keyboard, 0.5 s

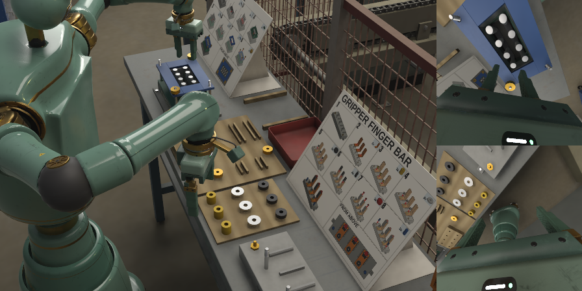R -56 822 907, -1 100 -1, -26 -1 -97, 110. L -125 890 1646, 2 100 -1, -90 2 44, 42. Base. Camera 1041, -1 61 79, 100 2 0

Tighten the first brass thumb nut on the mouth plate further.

L> a12 s65 k1 q46 j1
